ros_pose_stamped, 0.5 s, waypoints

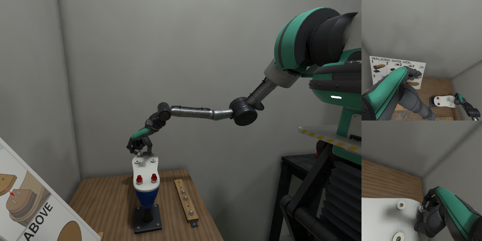R 519 -441 169, -2 -1 -100, 88 -47 -1, 13, tips 17 27 106, 18 67 108, 7 43 74, -10 40 64, -21 39 58. L 498 30 646, -4 -73 -68, -93 -22 29, 96, tips 15 12 123, 21 -106 124, 4 -106 125, -13 -107 122, -28 -104 102. Base. Camera 514 262 494, -23 -94 -24, -97 23 2
right_pose: {position: {x: 0.5187, y: -0.4410, z: 0.1688}, orientation: {x: -0.858, y: -0.513, z: 0.010, w: 0.000}}
right_gripper: {position: 0.0127}
right_thumb: {thumb_x: 0.0169, thumb_y: 0.0273, thumb_z: 0.1064}
right_index: {index_x: 0.0177, index_y: 0.0668, index_z: 0.1080}
right_middle: {middle_x: 0.0067, middle_y: 0.0432, middle_z: 0.0736}
right_ring: {ring_x: -0.0099, ring_y: 0.0404, ring_z: 0.0642}
right_little: {little_x: -0.0213, little_y: 0.0386, little_z: 0.0581}
left_pose: {position: {x: 0.4977, y: 0.0304, z: 0.6458}, orientation: {x: 0.753, y: -0.522, z: 0.211, w: 0.340}}
left_gripper: {position: 0.0960}
left_thumb: {thumb_x: 0.0150, thumb_y: 0.0120, thumb_z: 0.1231}
left_index: {index_x: 0.0211, index_y: -0.1056, index_z: 0.1242}
left_middle: {middle_x: 0.0039, middle_y: -0.1062, middle_z: 0.1253}
left_ring: {ring_x: -0.0126, ring_y: -0.1069, ring_z: 0.1215}
left_little: {little_x: -0.0281, little_y: -0.1044, little_z: 0.1022}
base: {forward: 0.0000, left: 0.0000, turn_left: 0.000}

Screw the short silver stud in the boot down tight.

right_pose: {position: {x: 0.5211, y: -0.4437, z: 0.1695}, orientation: {x: -0.665, y: -0.747, z: 0.001, w: 0.001}}
right_gripper: {position: 0.0044}
right_thumb: {thumb_x: 0.0171, thumb_y: 0.0318, thumb_z: 0.1064}
right_index: {index_x: 0.0181, index_y: 0.0609, index_z: 0.1076}
right_middle: {middle_x: 0.0067, middle_y: 0.0433, middle_z: 0.0732}
right_ring: {ring_x: -0.0101, ring_y: 0.0404, ring_z: 0.0658}
right_little: {little_x: -0.0211, little_y: 0.0395, little_z: 0.0599}
left_pose: {position: {x: 0.4981, y: 0.0302, z: 0.6457}, orientation: {x: 0.754, y: -0.521, z: 0.211, w: 0.340}}
